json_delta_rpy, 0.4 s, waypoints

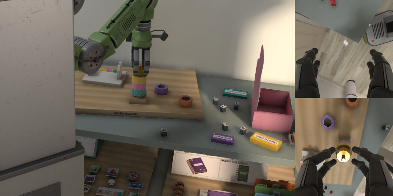R 205 -565 973, 0 0 -100, -87 49 -1, 41, tips 19 -28 146, 18 29 146, -18 29 147, -18 -28 147. L 527 -25 986, 5 -12 -99, -93 35 -9, 126, tips 18 74 147, 18 -74 147, -18 -74 147, -18 74 147. Base. Camera -1071 347 1707, 70 -53 -48, -57 -82 6

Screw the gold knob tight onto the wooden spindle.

{"right": {"position": {"x": 0.7, "y": 0.3, "z": -1.7}, "grip": 0.16, "thumb": {"thumb_x": 0.0, "thumb_y": 11.4, "thumb_z": 0.0}, "index": {"index_x": 0.0, "index_y": -10.8, "index_z": 0.0}, "middle": {"middle_x": 0.0, "middle_y": -11.8, "middle_z": 0.0}, "ring": {"ring_x": 0.0, "ring_y": 11.9, "ring_z": 0.0}}, "left": {"position": {"x": 0.0, "y": -0.1, "z": 0.0}}}
